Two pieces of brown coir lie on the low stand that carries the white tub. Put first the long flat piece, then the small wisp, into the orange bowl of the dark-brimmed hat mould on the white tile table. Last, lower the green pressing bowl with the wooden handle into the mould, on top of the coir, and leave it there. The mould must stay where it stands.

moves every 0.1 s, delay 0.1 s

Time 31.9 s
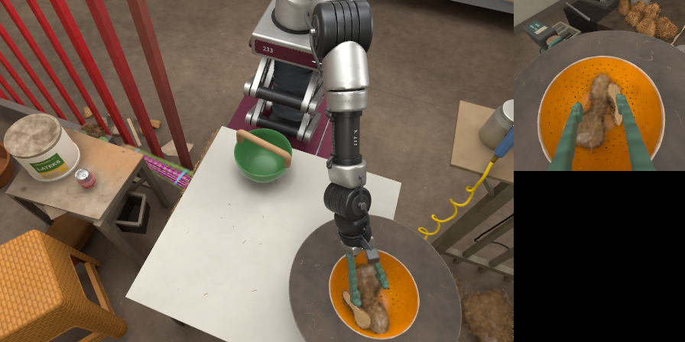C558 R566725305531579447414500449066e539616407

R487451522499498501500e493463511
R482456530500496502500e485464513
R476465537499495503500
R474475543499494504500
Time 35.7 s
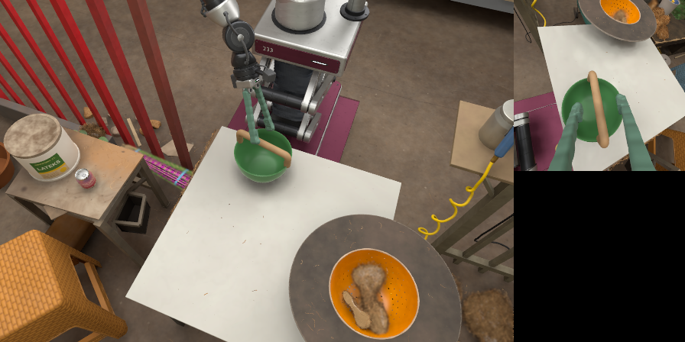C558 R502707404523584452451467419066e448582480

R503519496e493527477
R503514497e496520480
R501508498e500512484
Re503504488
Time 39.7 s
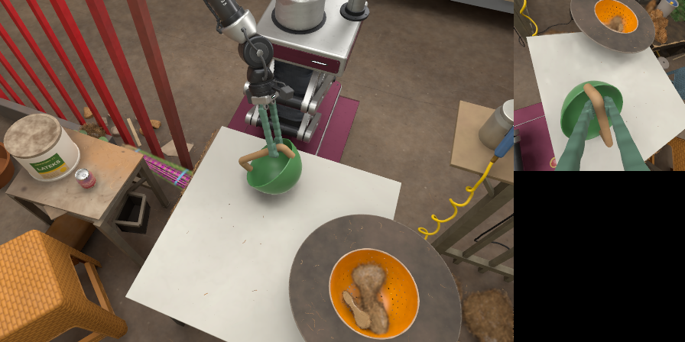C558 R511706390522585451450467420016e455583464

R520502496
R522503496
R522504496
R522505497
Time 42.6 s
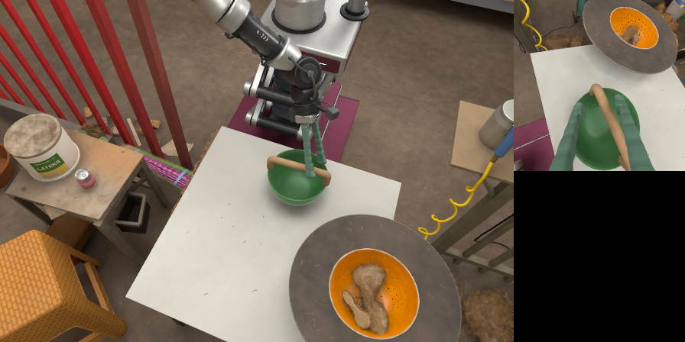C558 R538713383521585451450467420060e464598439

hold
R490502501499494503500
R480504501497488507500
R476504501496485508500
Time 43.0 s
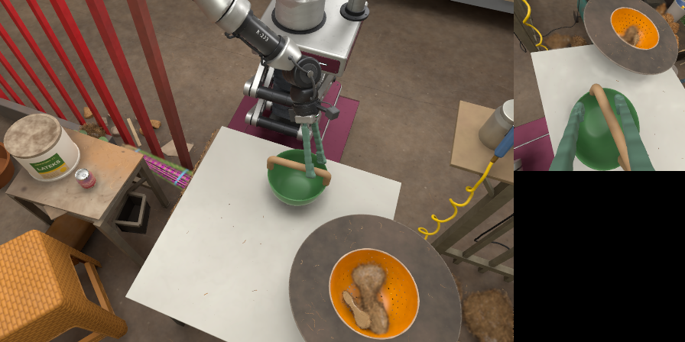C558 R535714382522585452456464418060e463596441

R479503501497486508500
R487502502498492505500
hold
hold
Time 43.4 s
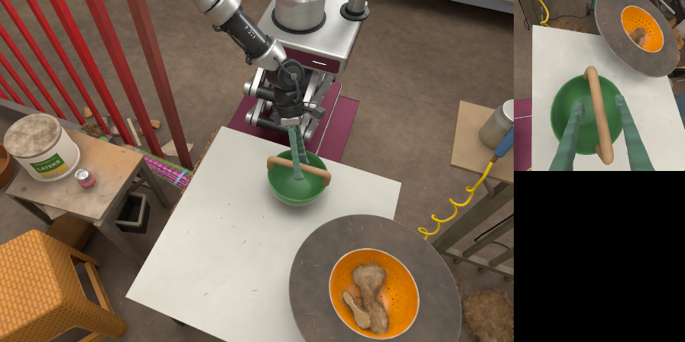C558 R528715382522585451473457414060e462593444

hold
hold
hold
R501500501500500500460
R501500501500500500460
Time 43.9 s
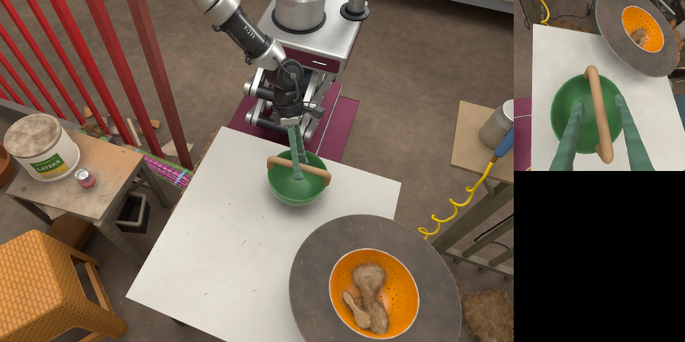C558 R528715382522585451473457414060e462593443

R500500501500500500460
R500500501500500500460
R500499502500500500480
hold
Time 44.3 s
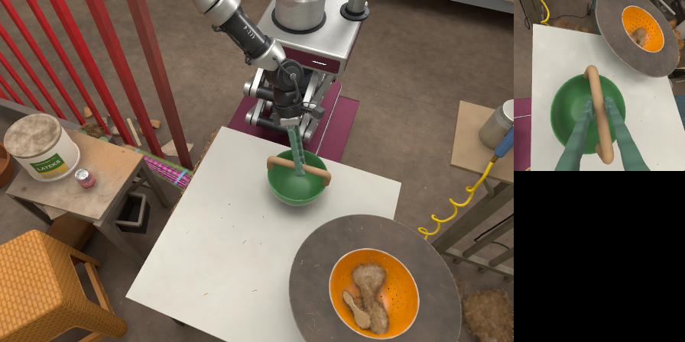C558 R528715382522585451473457414016e462594444

R502495500
R503487497
R505477494
R506467491
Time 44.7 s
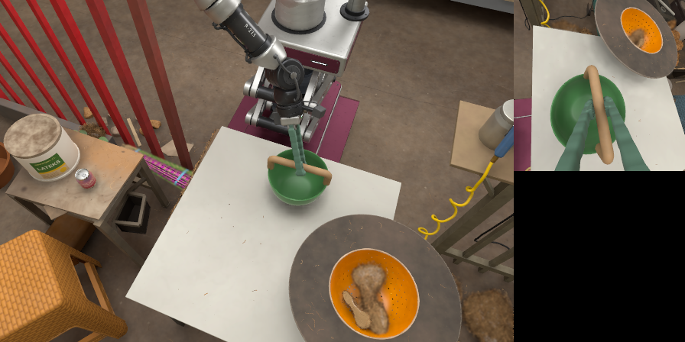C558 R528712381522585452473458414016e466587444

R506464488500501500500
R507465486
R508469486500502500500
R508475488
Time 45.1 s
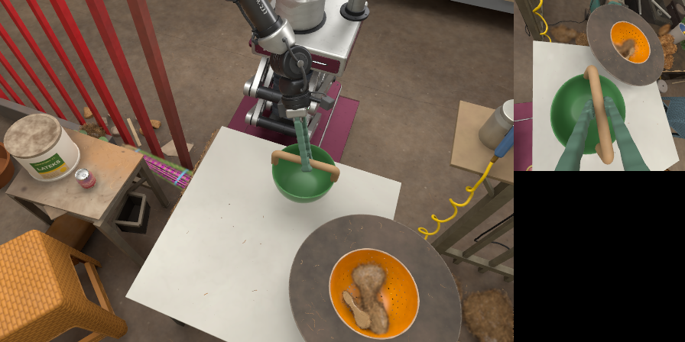C558 R531697375522585452472458414016e480570448

R505484492499501501500
R502493497499501501500
R500498501
hold
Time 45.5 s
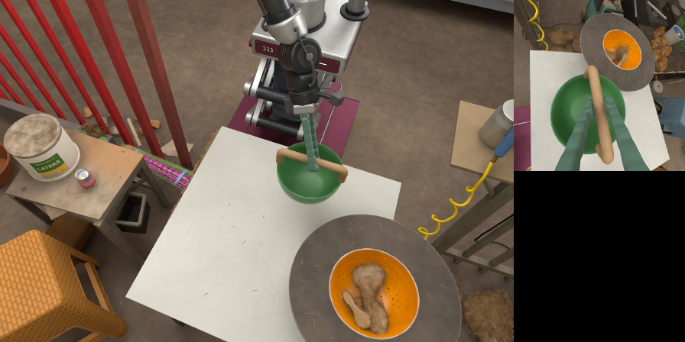C558 R533692372520585451471458414016e485566448

hold
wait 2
R500500503
hold
R501500503
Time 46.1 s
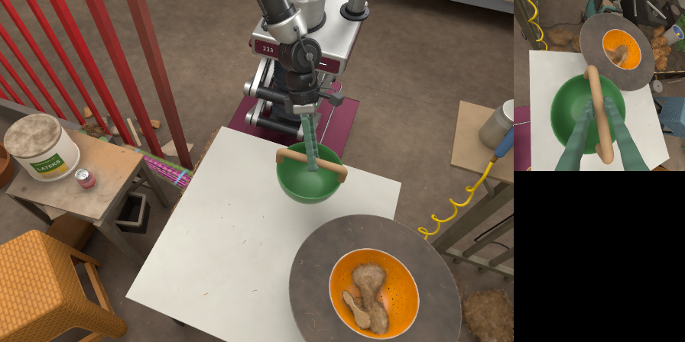C558 R533692372520585451471458414016e485566449

hold
hold
R504490493500501500500
R509482485500502500500
R511482484500502500500
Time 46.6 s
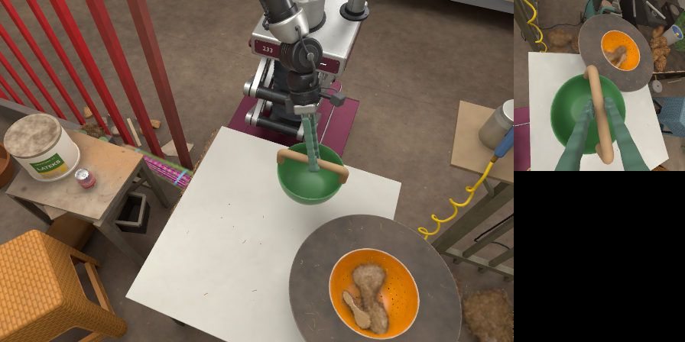C558 R535688368520585451470458414016e492562449

R509488488500502500500e534495487
R507492489500502500500e533498486
R508493489500502500500e540498486
R508494489500502500500e552497485
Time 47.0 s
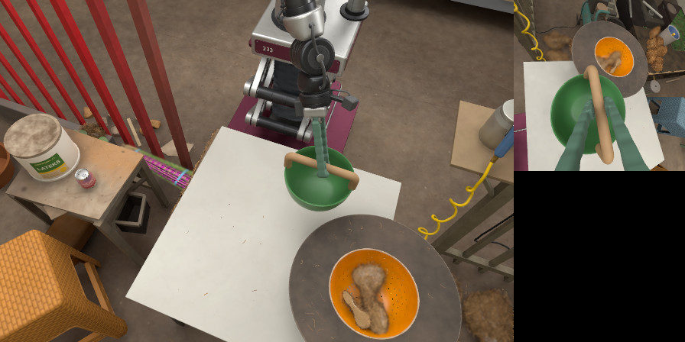C558 R538684362519585452467459415016e506558448

R508491485499502500500e561499485
R512489478498503501500e559505483
R513492475499503501500e550512480
R514494471499503501500e544518477
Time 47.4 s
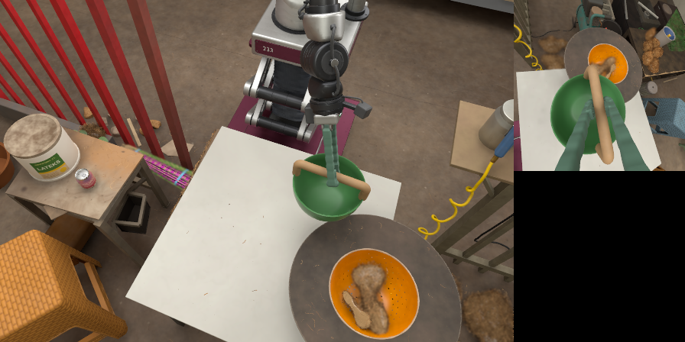C558 R543680352517585450465458416016e528556445

R518496463499504501500e546525472
R522499458499505501500e547533468
R523501455499504500500e545539466
R523502455499504500500e540544466
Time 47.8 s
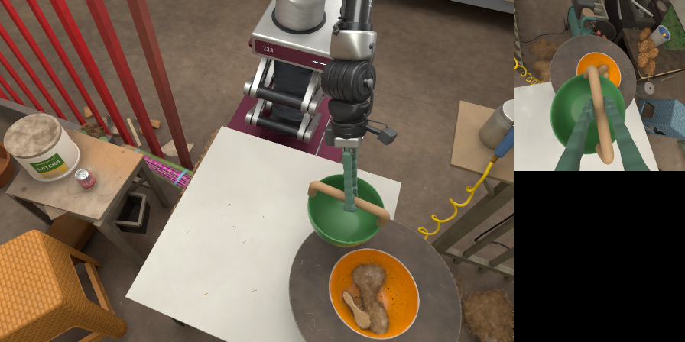C558 R552680335514585450460459418016e548565438

R523501454498504501500
R523502455498504501500
R522502455498505500500
R521502457499504500500
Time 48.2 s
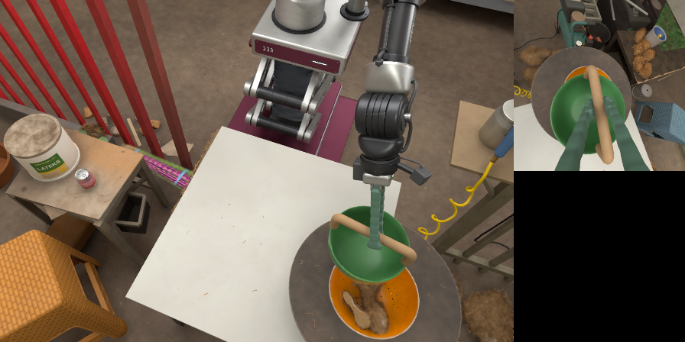C558 R562681315511585449455458421016e563581428

R518501462
R514501473
R506500487
hold
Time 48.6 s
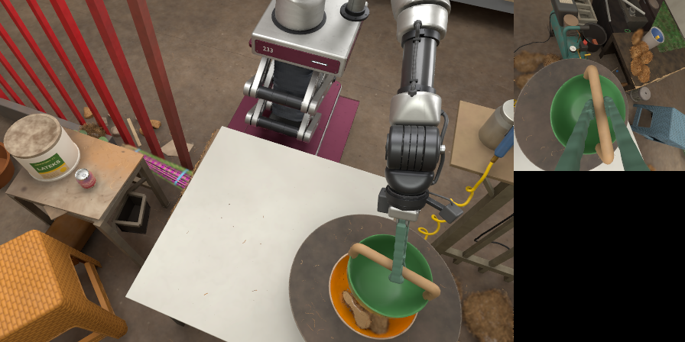C558 R568682302509585448454458422016e567594422

hold
hold
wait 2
R499497502
hold
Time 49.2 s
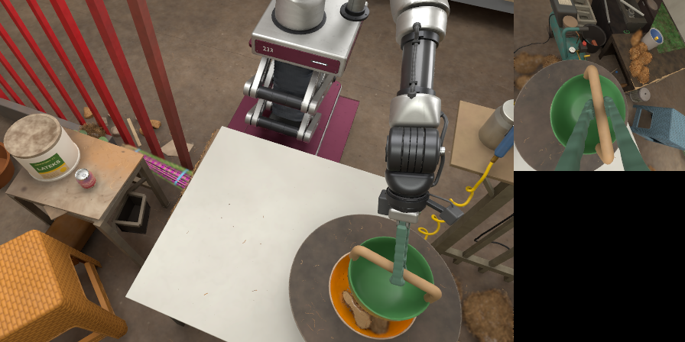C558 R568682302510585448454458422016e567594422

hold
hold
R500511502
R500525502
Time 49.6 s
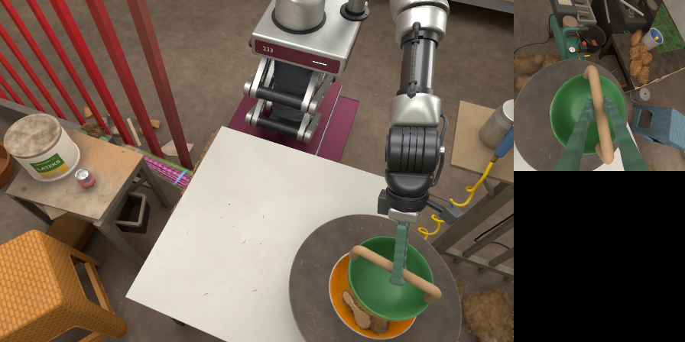C558 R568682302510585448454457422016e567595421

R500536502
R499537502
R499535502
R499529502
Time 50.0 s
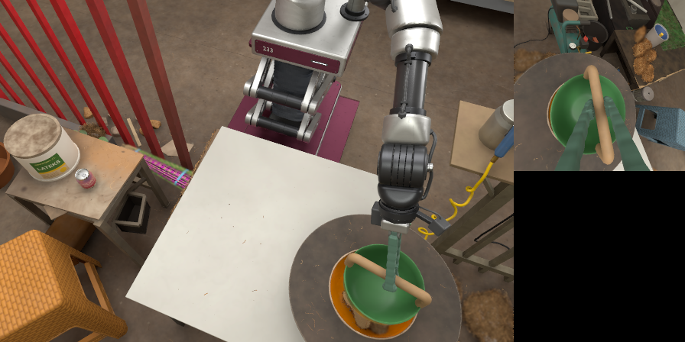C558 R568698302510585448454458422016e566603418

R500520502
R500515503
R500513502
R500512502
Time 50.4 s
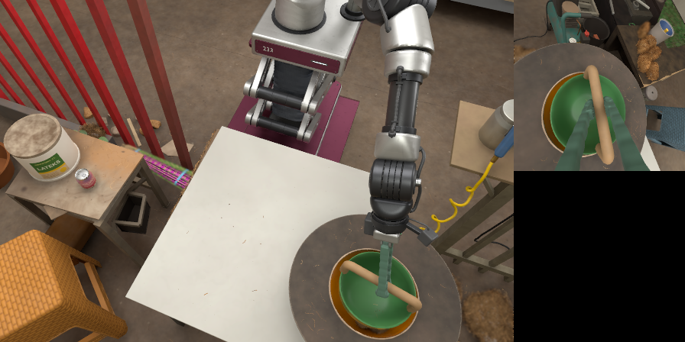C558 R568708302510585448454458422016e566608416

R500506502
hold
hold
R499499502500501500540
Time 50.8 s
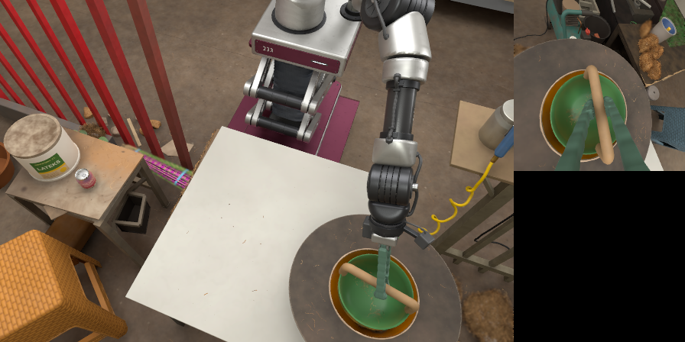C558 R568710302510585448454458422016e566609415

R499499502500501500540
R500499502500500500540
R500499502500500500528
hold
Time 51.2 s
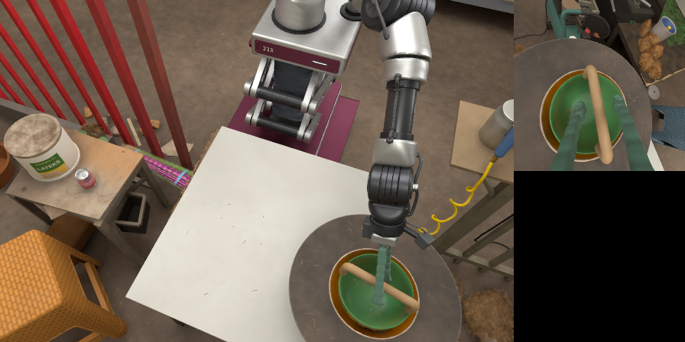C558 R568710302510585448454458422060e566609415

hold
R499493504
R498483509
R498471514
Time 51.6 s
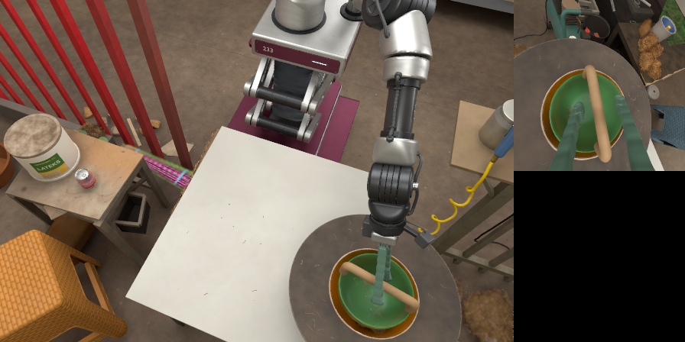C558 R568709303509585448454458422060e566608416

R498461518
R497456520
R497455519
R497460516
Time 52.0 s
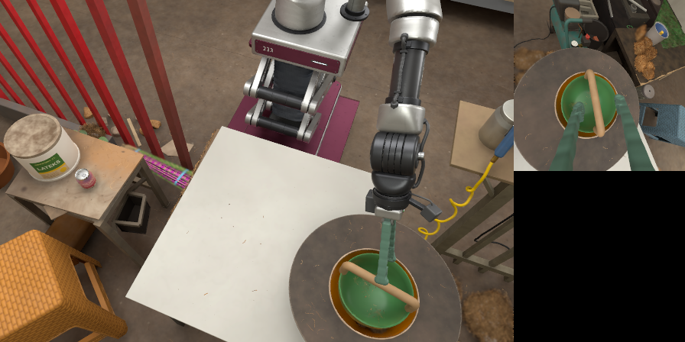C558 R566690311510585448453457422060e566589425

R498467513
R498477510
R500488506
R501497502500500500500
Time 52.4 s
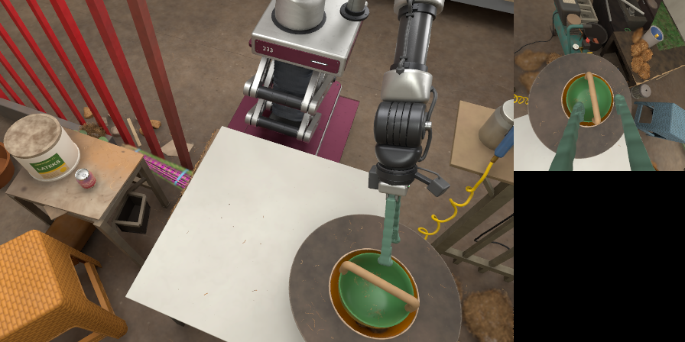C558 R565680315510585448454458422060e567582430

hold
hold
hold
hold
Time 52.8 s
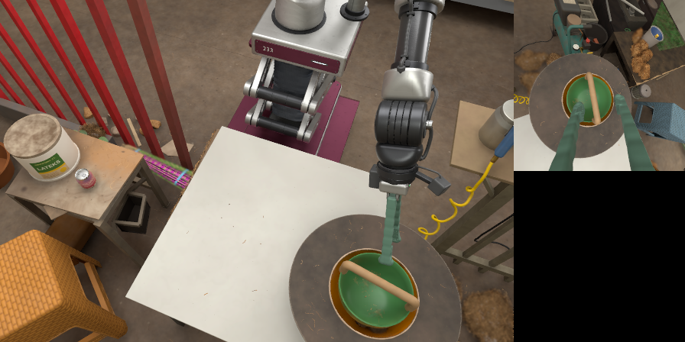C558 R565680315510585448454458422060e567582430

hold
hold
hold
hold
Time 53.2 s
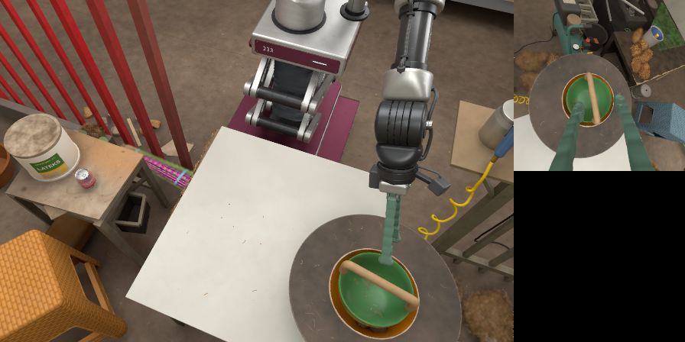C558 R565680314510585448453458422060e567582430

done
